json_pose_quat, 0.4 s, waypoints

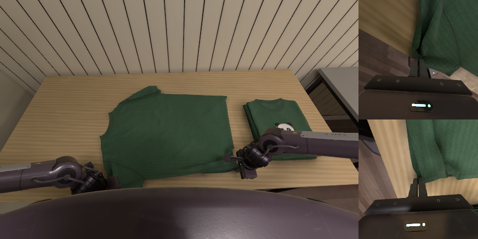R 293 -272 25, 1 0 -100, 100 0 1, 3. L 197 278 38, 0 0 -100, 49 -87 0, 3. Base. Head 0 58. Camera 123 0 735, 53 0 -85, 0 -100 0
{"right": {"position": [0.293, -0.272, 0.025], "rotation": [0.004, 0.707, 0.707, 0.001], "gripper": 0.003}, "left": {"position": [0.197, 0.278, 0.038], "rotation": [0.002, -0.967, -0.255, -0.001], "gripper": 0.003}, "base": [0.000, 0.000, 0.000], "head": [-0.003, 1.012]}

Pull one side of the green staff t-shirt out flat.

{"right": {"position": [0.293, -0.271, 0.023], "rotation": [0.001, 0.708, 0.706, 0.000]}, "left": {"position": [0.212, 0.279, 0.039], "rotation": [0.002, -0.966, -0.260, -0.001], "gripper": 0.000}, "base": [0.001, 0.000, 0.000], "head": [-0.005, 1.011]}
